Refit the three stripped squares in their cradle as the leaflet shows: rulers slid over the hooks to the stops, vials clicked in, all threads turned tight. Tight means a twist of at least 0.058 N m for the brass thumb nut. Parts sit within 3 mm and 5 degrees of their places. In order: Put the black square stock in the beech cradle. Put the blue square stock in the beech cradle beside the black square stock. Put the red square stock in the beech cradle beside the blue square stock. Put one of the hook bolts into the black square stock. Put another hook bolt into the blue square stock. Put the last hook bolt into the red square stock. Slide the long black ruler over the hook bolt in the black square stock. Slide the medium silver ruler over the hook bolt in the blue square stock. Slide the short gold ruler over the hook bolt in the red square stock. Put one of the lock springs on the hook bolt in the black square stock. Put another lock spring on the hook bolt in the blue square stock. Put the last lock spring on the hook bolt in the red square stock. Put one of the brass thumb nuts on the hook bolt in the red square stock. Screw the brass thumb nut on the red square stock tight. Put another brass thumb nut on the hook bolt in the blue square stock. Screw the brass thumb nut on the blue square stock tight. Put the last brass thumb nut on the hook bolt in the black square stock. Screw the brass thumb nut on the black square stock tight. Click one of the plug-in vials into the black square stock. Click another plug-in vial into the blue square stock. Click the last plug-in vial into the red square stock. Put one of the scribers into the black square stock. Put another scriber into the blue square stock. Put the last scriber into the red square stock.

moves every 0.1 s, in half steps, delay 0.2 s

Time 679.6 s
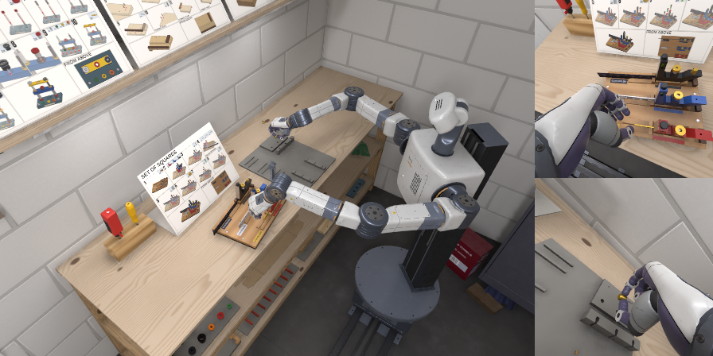C544 R507789617486597518415479548001t516534606i518556609m506545563r490543556l478542551e600751648 L495778497520591537597476507018t515469624i521436625m504437625r488436622l473434610e585740450

R481554427500478500500
R487548449498484500500
R491536470498490502500
R496522489
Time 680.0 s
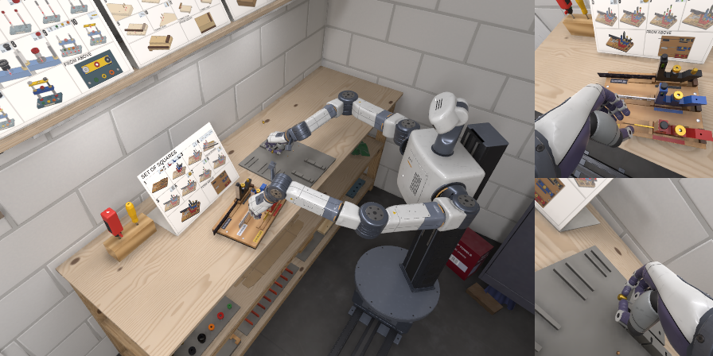C544 R503799601484597516408479534001t516534606i518556609m506545563r490543556l478542551e594754643 L495778497520591537597476507018t515469624i521436625m504437625r488436622l473434610e585740450

R499508496
hold
hold
R500514500
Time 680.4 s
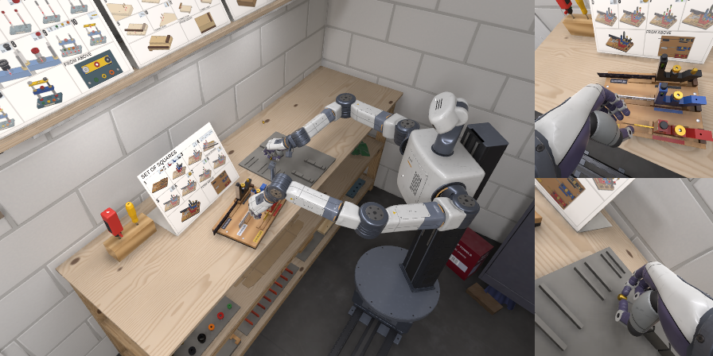C544 R502803599483597515407479531001t516534606i518556609m506545563r490543556l478542551e593755642 L495778497520591537597476507018t515469624i521436625m504437625r488436622l473434610e585740450

R498526500
R498528500
R498518500
R500510502
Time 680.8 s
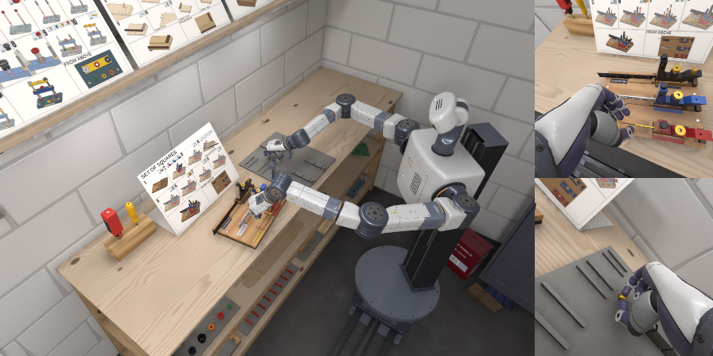C544 R502806598483597515407479531001t516534606i518556609m506545563r490543556l478542551e593756642 L495778497520591537597476507018t515469624i521436625m504437625r488436622l473434610e585740450

hold
hold
R500500500
hold
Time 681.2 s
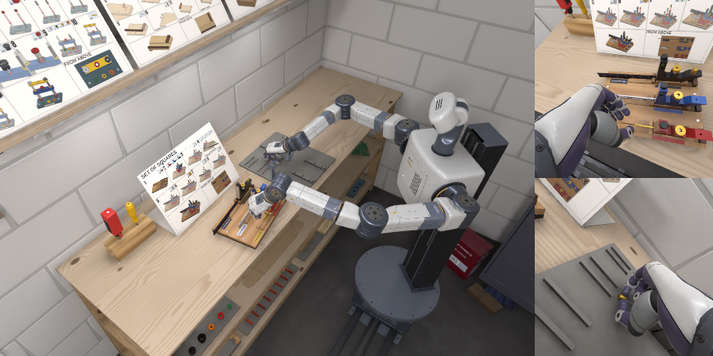C544 R502808599483597515407479531001t516534606i518556609m506545563r490543556l478542551e593757642 L495778497520591537597476507018t515469624i521436625m504437625r488436622l473434610e585740450

Rt501503499i501496498
Rt501500500i500499500
Rt500498500i500502500
Rt500495501i500504500
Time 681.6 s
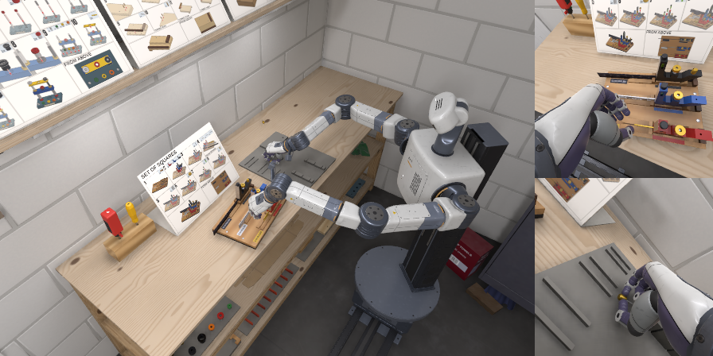C544 R502807599483597515407479531001t517534607i519556609m506545563r490543556l478542551e593757642 L495778497520591537597476507018t515469624i521436625m504437625r488436622l473434610e585740450

Rt500493501i499509499m500499503r500499502l500500501
Rt500496500m500498507r500498505l500500503
Ri499504499m500498507r500499504l500499504
Rt501499499m500500506r500497504l501498506
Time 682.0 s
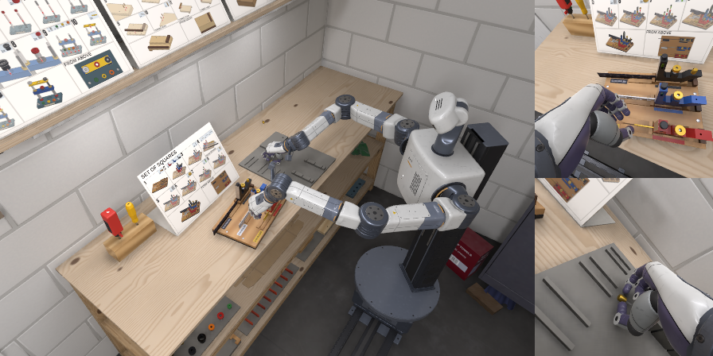C544 R502807599483597515407479531010t517528607i518564608m506544566r490542558l478542553e593757642 L495778497520591537597476507018t515469624i521436625m504437625r488436622l473434610e585740450

R500496500m500500504r500498504l501498504
R500488500t501500500m500500503l501499503
R500474500m500500502r500500502
R500460500t500502500r500500502l501500501
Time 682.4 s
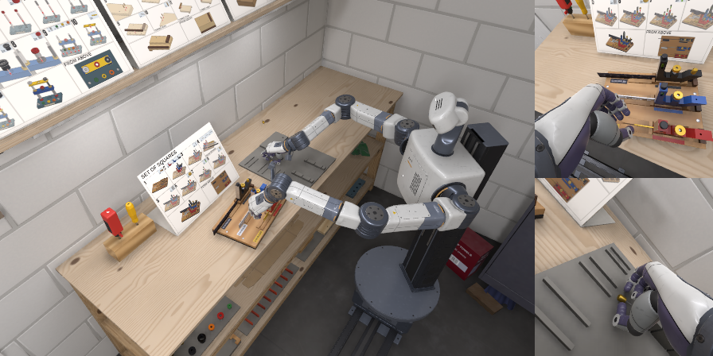C544 R502807599483597515407479531011t518528606i518565608m506543573r490539564l478539558e593756642 L495778497520591537597476507018t515469624i521436625m504437625r488436622l473434610e585740450

R500460500
R500474500i500499500r500501501
Re498488500
hold
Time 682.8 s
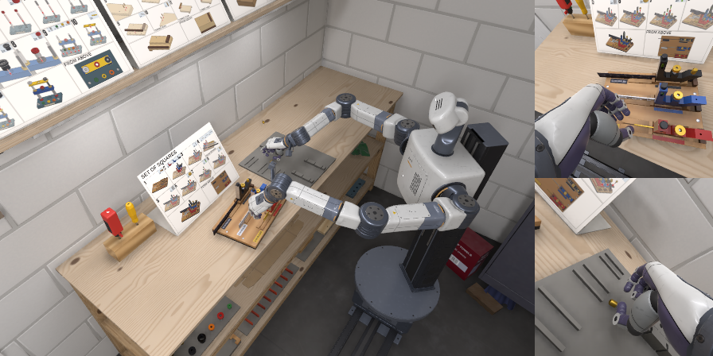C544 R502800599483597515407479531009t518530606i518565608m506543574r490540566l479539559e593754642 L495777497520591537597476507018t515469624i521436625m504437625r488436622l473434610e585740450

hold
hold
R500496500506500489500t500497500i500503500 L491486504490504508500
R502492502512500480500 L482474511480510519500
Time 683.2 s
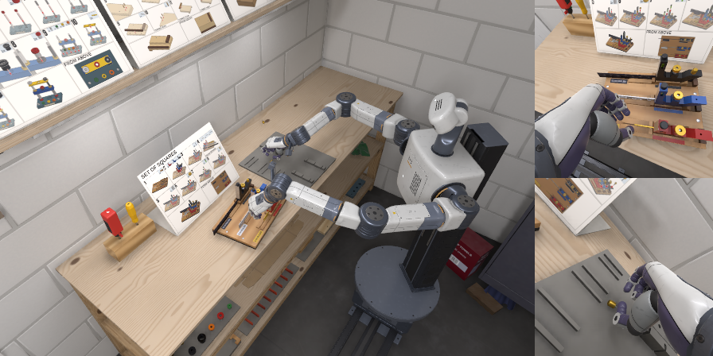C544 R502800599483597515407479531009t518530606i518564608m506543574r490540566l479539559e593753642 L495778497520591537597476507018t515469624i521436625m504437625r488436622l473434610e585740450

R501488504516502470500 L470468519470520531500
R503490507519502467500 L463476522466526540500
R501494504516502470500 L459482525465530546500
R500498502512502478500 L459492523466532551500
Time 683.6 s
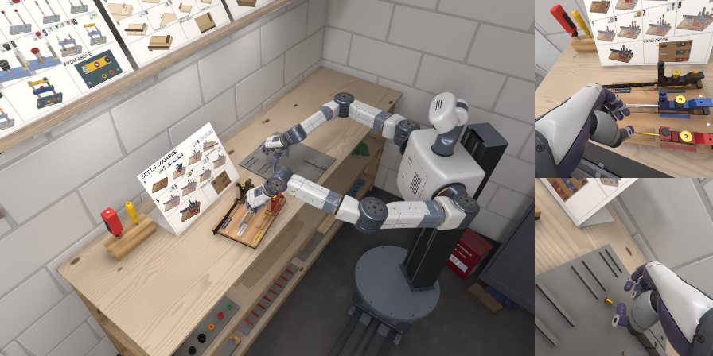C544 R503798600500597524405492531013t518527606i518567608m506543574r490540566l479539559e588751638 L489773499506598519600494499018t515469624i521436625m504437625r488436622l473434610e585737454

R500500502 L461496521470534551500e504504480
R500500502503502496500 L462500517474536552500e503508474
L464504518478538553500
L464508516482540552500
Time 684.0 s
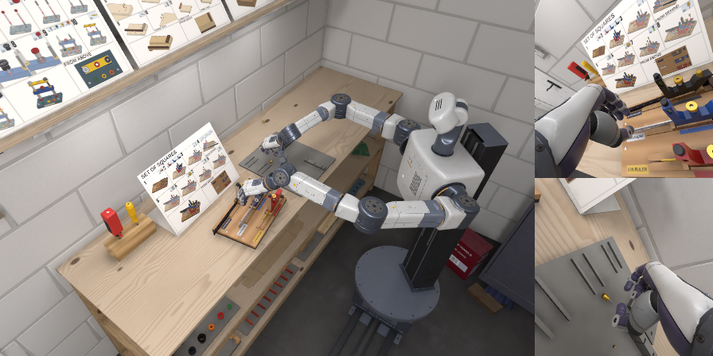C544 R503798600510595529405500532013t518527606i518567608m506543574r490540566l479539559e585750634 L480771503474597500593525474018t515469624i521436625m504437625r488436622l473434610e585737452

L467514514486540550500
L470518510489538545500
L476522508494530533500
L483520503496520524500
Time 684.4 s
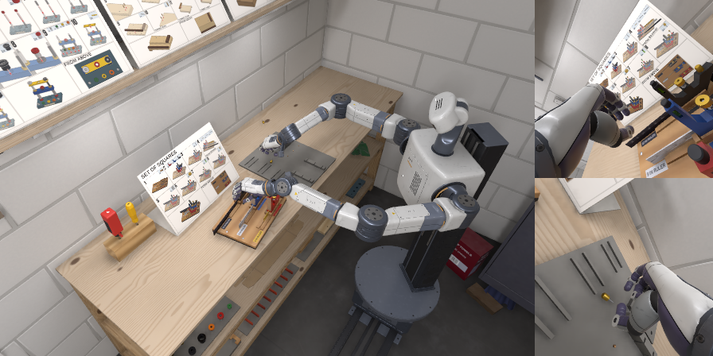C544 R503798600510595529405500532013t518527606i518567608m506543574r490540566l479539559e585750634 L472773506445583501571548448018t515469624i521436625m504437625r488436622l473434610e585744447

L491514502
hold
hold
hold
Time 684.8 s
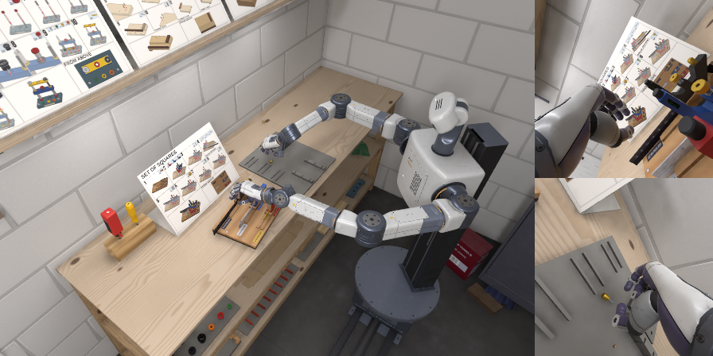C544 R503798600510595529405500532013t518527606i518567608m506543574r490540566l479539559e585750634 L470775506436577505561554441018t515469624i521436625m504437625r488436622l473434610e585748447

R500510498511498496500
R499520496522498492500
R499528494528496491500
R497528493530498491500
R499528494530498491500
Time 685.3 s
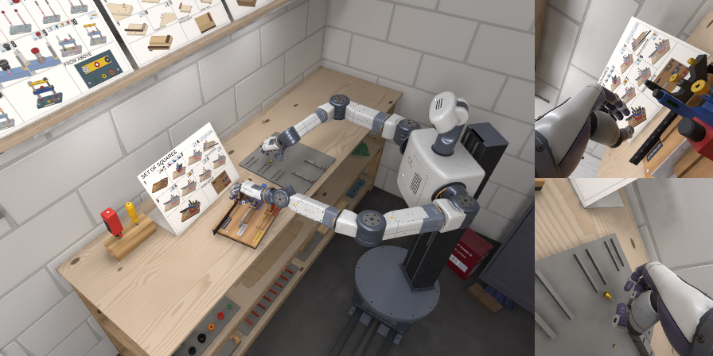C544 R503801600513591540405500531013t518527606i518567608m506543574r490540566l479539559e582751630 L470776506437577505561554442018t515469624i521436625m504437625r488436622l473434610e585748447

R499526494528498491500
R501522496518498493500
R500518500
R500514502
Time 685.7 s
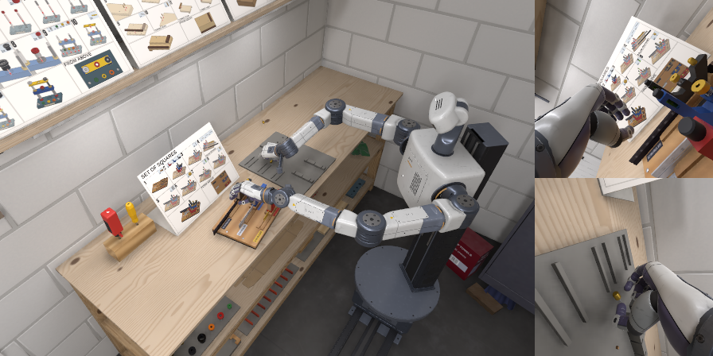C544 R503805600517582555404500529013t518527606i518567608m506543574r490540566l479539559e578752624 L470776506437577505561554442018t515469624i521436625m504437625r488436622l473434610e585748447

R500512500
R500508498
hold
hold
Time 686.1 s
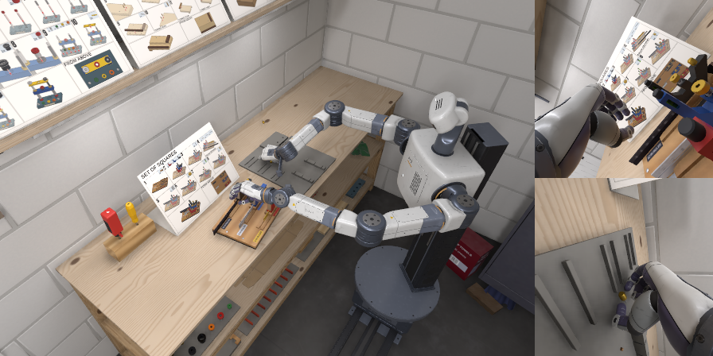C544 R503807600517582555404500529013t518527606i517567608m506543574r490540566l479539559e578753624 L470775506436577505561554442018t515469624i521436625m504437625r488436622l473434610e585748447

Rt500505500i501495500
hold
hold
Ri500495500
hold
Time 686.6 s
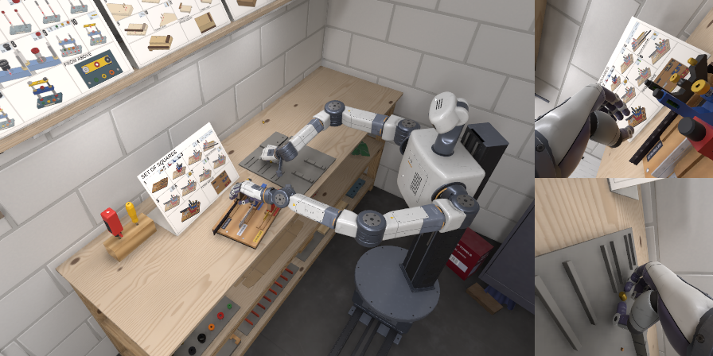C544 R503807600517582555404500529007t518531606i518564607m506543574r490540566l479539559e577753624 L470775506436577505561554442018t515469624i521436625m504437625r488436622l473434610e585748447

Rt500502500i500496500
Ri501496501
Rt500503501i500496501
Rt500503500i500496500
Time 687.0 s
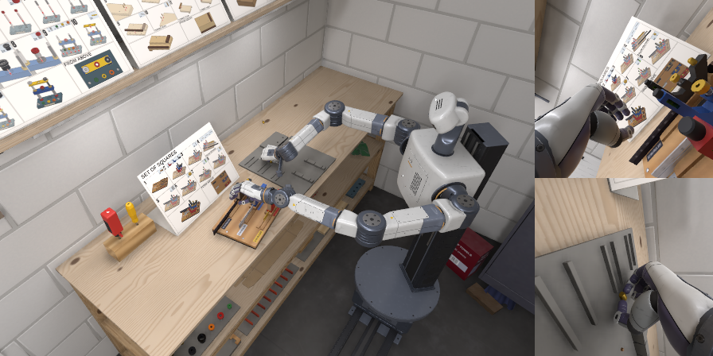C544 R503807600517582555404500529003t517533606i518560607m506543574r490540566l479539559e577753624 L470775506436577505561554442018t515469624i521436625m504437625r488436622l473434610e585748447

Rt500500499i500499499
Rt501502498i501497498m500500498r500500498l500500498
Rm500500497r500500497
Rt500503499m500500497r500500497l500500497
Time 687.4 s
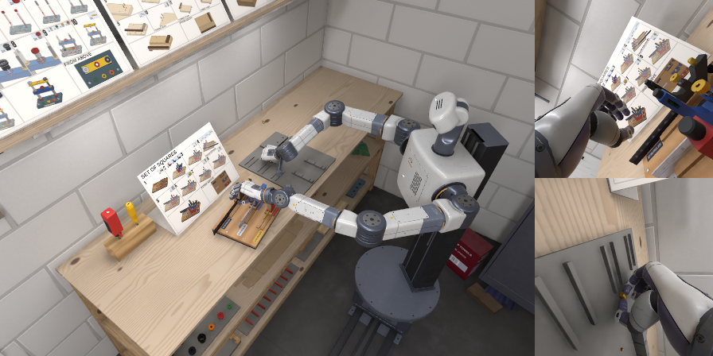C544 R503807600517582555404500529001t517534606i518558607m506543574r490540566l479539559e577753624 L470775506436577505561554442018t515469624i521436625m504437625r488436622l473434610e585748447

Rt500503499i500497499m500500497r500500497
R500502500m500500497r500500497l501501498
R500496500m500500497r500500497l501501498
R500488500m500500497l500501498
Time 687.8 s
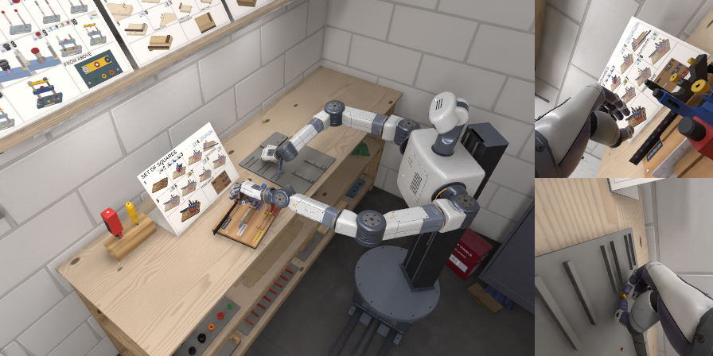C544 R503808600517582555404500529001t517535606i519558607m506543570r490540562l479539556e577753624 L470775506436577505561554442018t515469624i521436625m504437625r488436622l473434610e585748447

R500474500m500500497r500501498l500500498
R500464500t500501500i500498500m500501498l500500499
R502472500m500501500r500501500
Rm500500502l500500501
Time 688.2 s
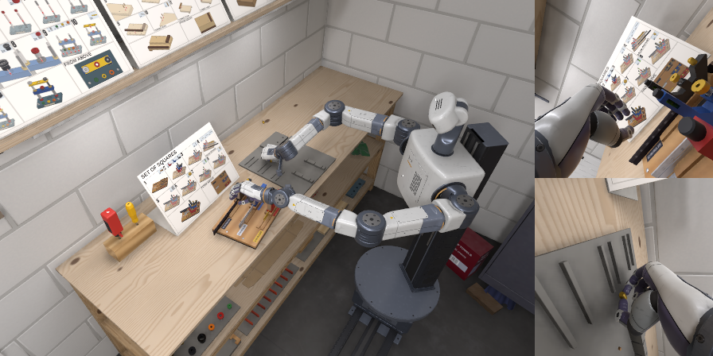C544 R503804600517582555404500529001t517535606i518557607m507544566r490541559l479540553e578752624 L470776506437577505561554442018t515469624i521436625m504437625r488436622l473434610e585748447

Rt501502499i501497499r500501501
R498500500
hold
R498490491495500503500t500504498i500496498
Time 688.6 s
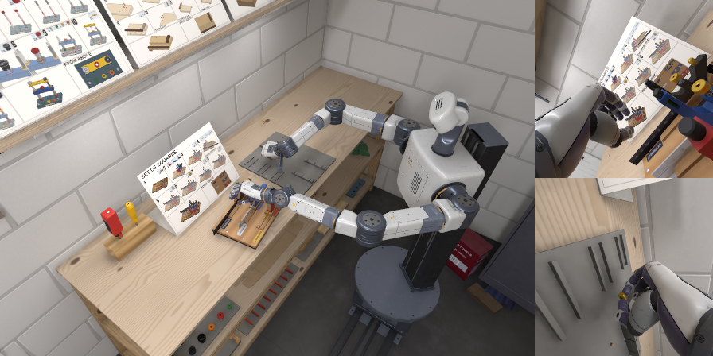C544 R504802600517582555404500529001t518534606i519557608m507544567r490541559l478540554e578751624 L470776506437577505561554442018t515469624i521436625m504437625r488436622l473434610e585748447

R498476479485502505500t500505498m500500498r499500499l500500499e501484504
R493462462470502510500i500495498r499501498l500501498
R492458446457504514500m500500497r500501497
R488458433446506516500m500501498l500501498
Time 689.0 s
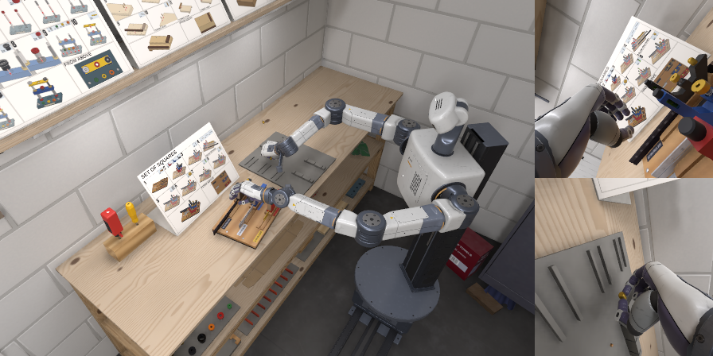C544 R503799597515585550405500530000t518535606i518557608m507544566r490542559l478540554e578749625 L470776506437577505561554442018t515469624i521436625m504437625r488436622l473434610e585748447

R490464427444506518500i501496497m500501498
R488468424441506519500
R490472425443506522500
R490474427443508522500t501505498i501495498
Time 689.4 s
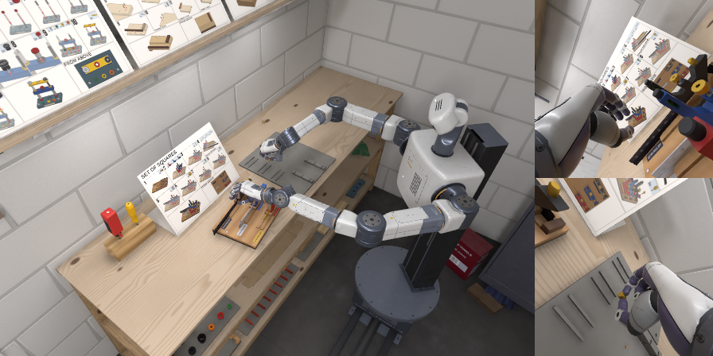C544 R500792583506598517406500533001t518535606i519556608m507545564r490543557l478542551e579750627 L470775506436577505561554442018t515469624i521436625m504437625r488436622l473434610e585748447

R490478427443506522500e512518514
R490480427441506521500e510520512
R490484425443506524500t501506497i501494496r499501499e512526512
R490488425442506526500t500507497i501493496e512536510
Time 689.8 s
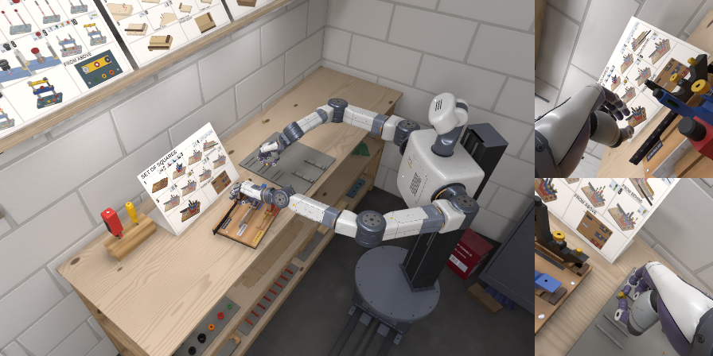C544 R498787567492597479407500537001t518535606i519556608m507545563r490543557l478542551e581753629 L470775506437577505561554442018t515469624i521436625m504437625r488436622l473434610e585748447

R490490425442506526500t501508496i502492495e507538503
R490496427445506524500t501509496i502491495
R491500427448506525500t501510495i502490494
R491508439457506520500m500500499
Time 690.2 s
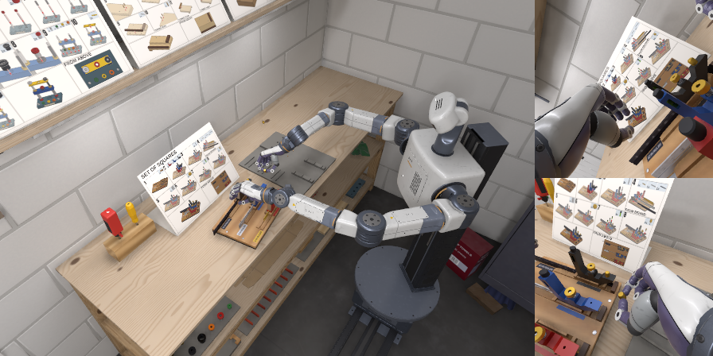C544 R495784551475580445409500541000t517535606i519556608m507545563r489543556l478542551e583761630 L470776506437577505561554442018t515469624i521436625m504437625r488436622l473434610e585748447

R494514456469504514500
R497514475480502508500t502508496i501492495
R500510490t501505498i500495497
Rt501504498i500496497
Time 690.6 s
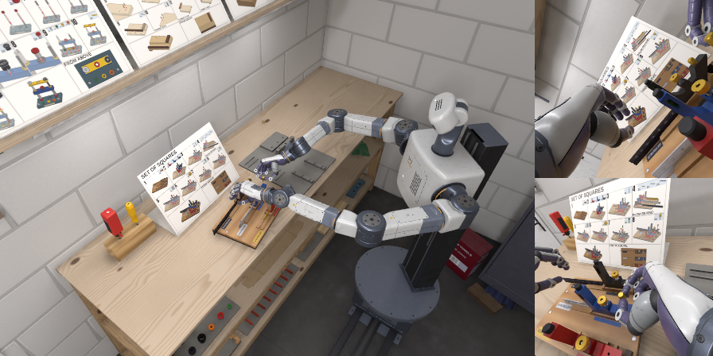C544 R493785539465560428410500544000t517535606i520556608m507545562r489543556l478542551e583769628 L470776506437577505561554442018t515469624i521436625m504437625r488436622l473434610e585748447

hold
hold
R498508500502500502500
R498514502
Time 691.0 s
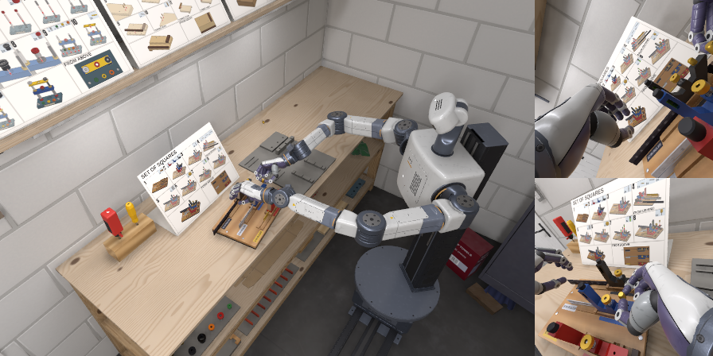C544 R493785539464557426410500544000t518535606i519556608m507545562r489543556l478542551e583770628 L470775506437577505561554442018t515469624i521436625m504437625r488436622l473434610e585748447

R498514500
R500510500
R500508500
R500508500
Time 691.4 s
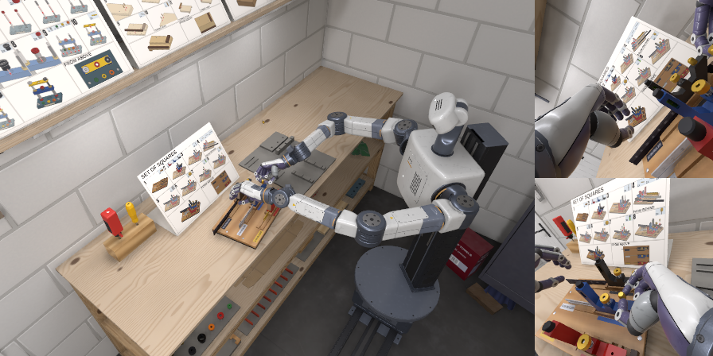C544 R493787539463557427410499544000t518535606i519556608m507545562r489543556l478542551e584771628 L470776506437577505561554442018t515469624i521436625m504437625r488436622l473434610e585748447

hold
hold
hold
R500508500
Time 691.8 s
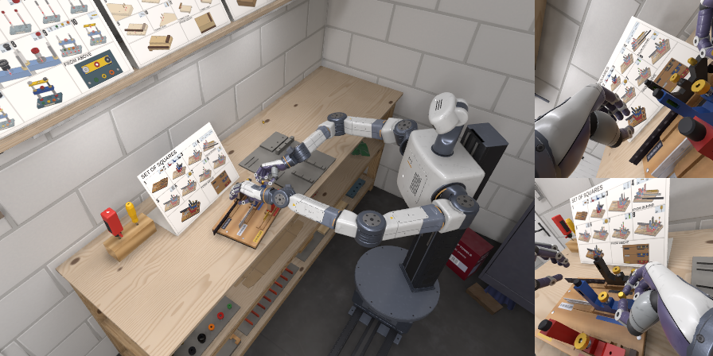C544 R493789539463557427410499544000t518535606i519556608m507545562r489543556l478542551e584772628 L470776506437577505561554442018t515469624i521436625m504437625r488436622l473434610e585748447

R500516500
R500518500
R500512500
hold
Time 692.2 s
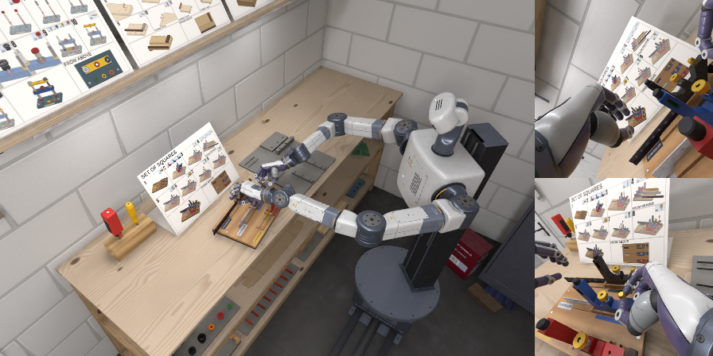C544 R493791539463558427410499544000t518535606i519556608m507545562r489543556l478542551e584773628 L470776506437577505561554442018t515469624i521436625m504437625r488436622l473434610e585748447

hold
hold
Rt500502499i500498499
Rt499500500i500499500
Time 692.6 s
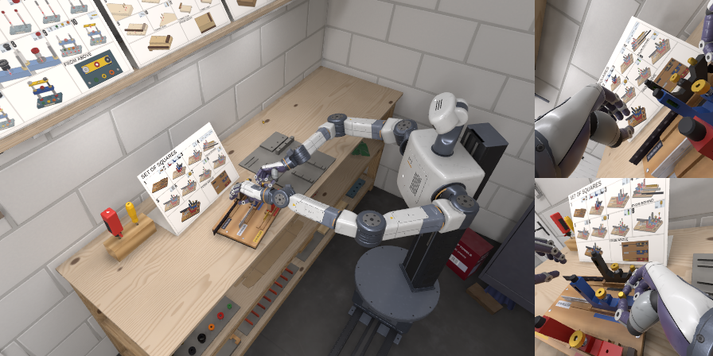C544 R493792539463557427410499544000t518535606i519556608m507545562r489543556l478542551e584773628 L470776506437577505561554442018t515469624i521436625m504437625r488436622l473434610e585748447

Rt500498500i500502500
Rt501496500i500504499
Rt500492501i499510499m500499503r500499502l500500501
Rt500494501i499508500m500499507r500498506l501498505
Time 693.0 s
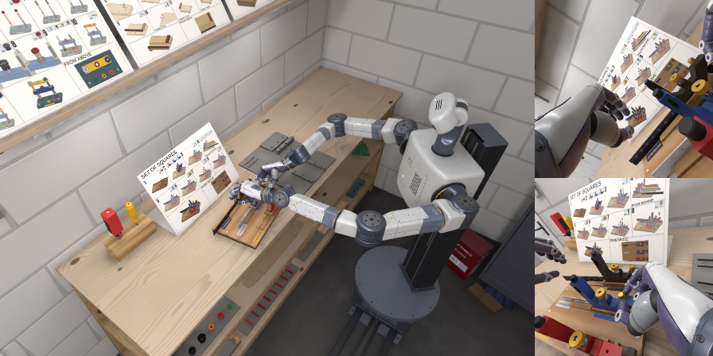C544 R493792539463557427410499544004t518533606i519559607m507545562r489543556l478542551e584773628 L470776506437577505561554442018t515469624i521436625m504437625r488436622l473434610e585748447

Rt500497500m500498507r500499504l500499503
Rm500500506r501497504l501498505
R500496500m500500505r501498504l501499504
R500490500r500499505l501499503
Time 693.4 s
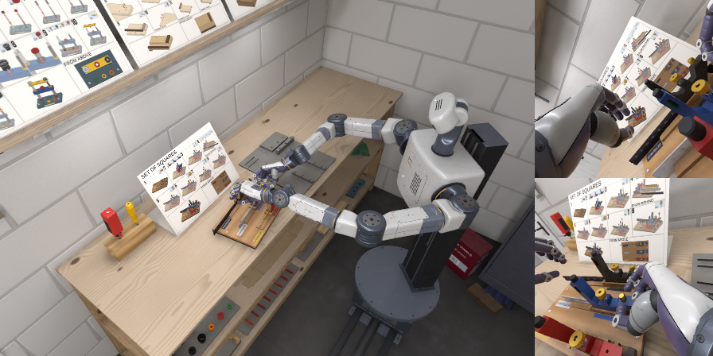C544 R493792539463557427410499544012t518527606i518567607m507543570r490541561l478540556e584773628 L470776506437577505561554442018t515469624i521436625m504437625r488436622l473434610e585748447

R500480500l500500502
R500474500m500500501l500500501e497482504
R500476500
R500486500
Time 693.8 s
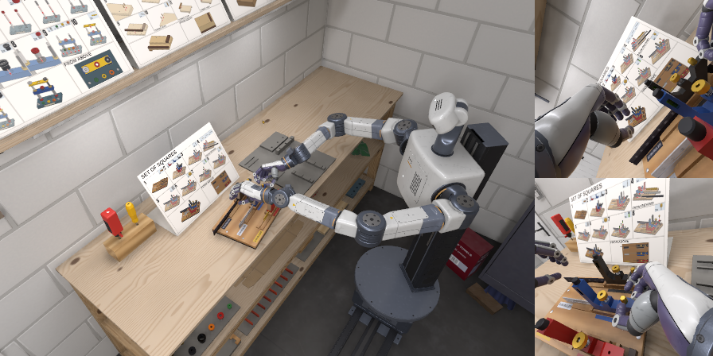C544 R493788539463557427410499544013t518527606i518567607m507543574r490540566l478539559e584772628 L470776506437577505561554442018t515469624i521436625m504437625r488436622l473434610e585748447

hold
hold
R499492524506498499500
R499484551513496496500t500503499i500497499m500500499r500500499
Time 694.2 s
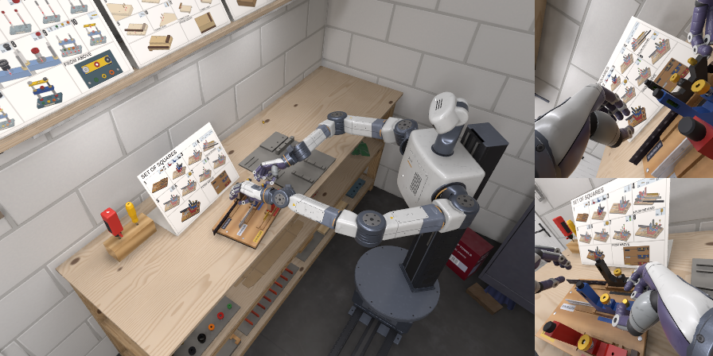C544 R493787539463557427410499544013t518527606i518567607m507543574r490540566l478539559e584770628 L470776506437577505561554442018t515469624i521436625m504437625r488436622l473434610e585748447

R498482587520492494500t499500500i499500500m500501500r500501500
R498488606526490493500t500504499i500497499m500500499r500500499l501500499
R498494618530490493500t500500501i500500501m500500501r500500501l501500500e539452554
R498498618530488493500
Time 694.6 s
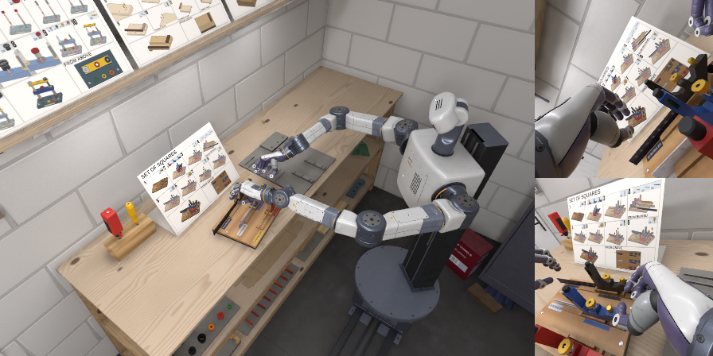C544 R493784553468567433409497540011t517529606i518565607m507544573r490540566l479539559e588764635 L470776506436577505561554442018t515469624i521436625m504437625r488436622l473434610e585748447

R496500617530488493500l500500501
R496502615530488493500
R498504616529488495500
R498504616529488497500
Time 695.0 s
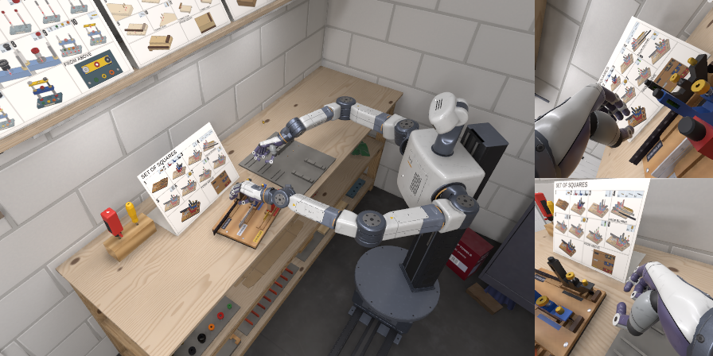C544 R492785576476580446406494532010t518529607i518565608m507543574r490540566l479539560e595757643 L470776506436577505561554442018t515469624i521436625m504437625r488436622l473434610e585748447

R498504618531488500500
R498506618531488500500
R498508616531488500500e525482519
R498510616531488500500e523484517
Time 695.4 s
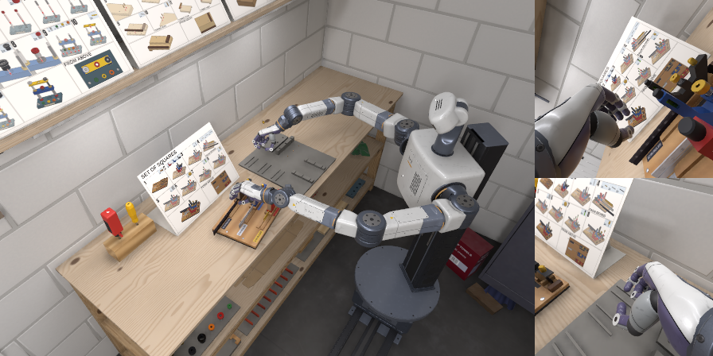C544 R492786600481590461403489523011t518528607i518565608m507543574r490540567l479539560e601755648 L470775506436577505561554442018t515469624i521436625m504437625r488436622l473434610e585748447

R498508616532488502500
R501510614532486502500
R500510616532486504500
R500514616530486504500
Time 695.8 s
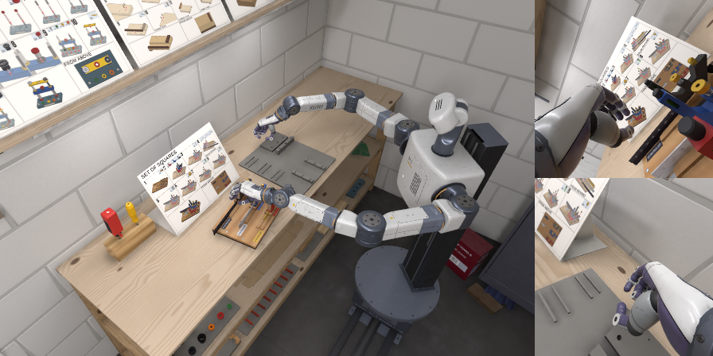C544 R492788623483596479402485512011t518528607i518565608m507543574r490540567l479539560e605753651 L470776506437577505561554442018t515469624i521436625m504437625r488436622l473434610e585748447

R498514616529486506500
R498514616529486506500
R500516616531486506500
R501516614531486508500
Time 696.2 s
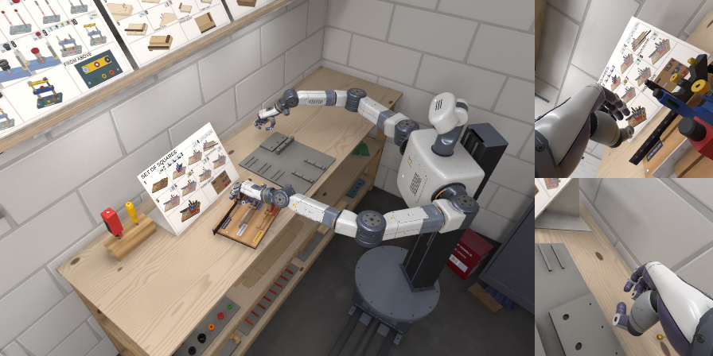C544 R492791646481598496402481499011t518528607i518565608m507543574r490540567l479539560e607753652 L470775506436577505561554442018t515469624i521436625m504437625r488436622l473434610e585748447

R501518614531484508500
R501520614529484508500
R500522608527486509500e487506491
R501526600525488509500
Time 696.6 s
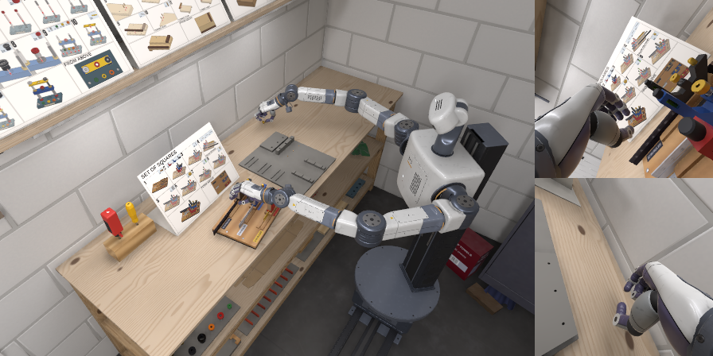C544 R492794669476596513404478485011t518528607i518565608m507543574r490540567l479539560e606755652 L470775506436577505561554442018t515469624i521436625m504437625r488436622l473434610e585748447

R502524576521490508500
R501524549513492505500
R499514524
hold
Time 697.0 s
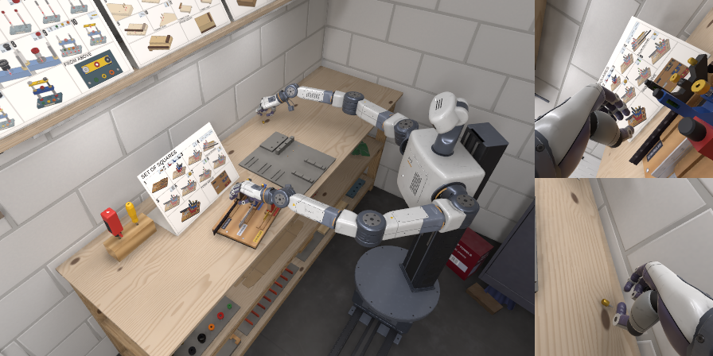C544 R492799685470592524406476475011t518528607i518565608m507543574r490540567l479539560e603757650 L470776506437577505561554442018t515469624i521436625m504437625r488436622l473434610e585748447

R500500500502500500500
hold
hold
R496514497516500503500
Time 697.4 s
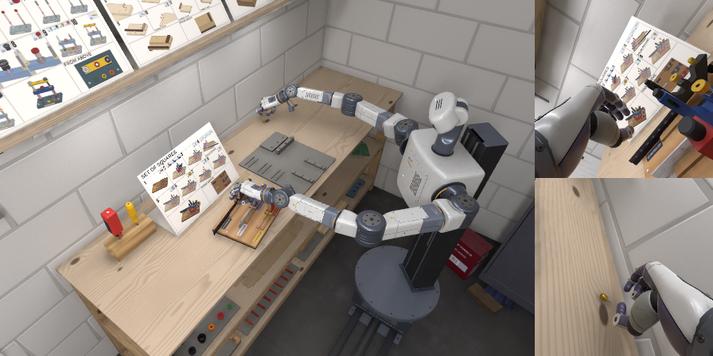C544 R492799686469592525407476474011t518528607i518565608m507543574r490540567l479539560e603758649 L470776506437577505561554442018t515469624i521436625m504437625r488436622l473434610e585748447

R495530493531500506500
R494540487541500508500
R496538489539500507500
R496530491526500505500
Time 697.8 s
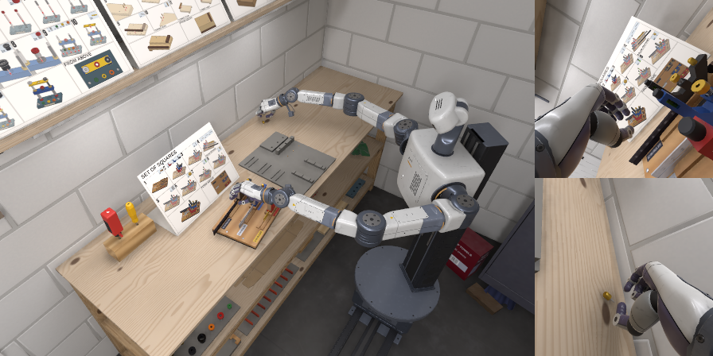C544 R491804686467586540407478471011t518528607i518565608m507543574r490540567l479539560e606758651 L470776506437577505561554442018t515469624i521436625m504437625r488436622l473434610e585748447

R499520496
R500514498
R500514500
hold
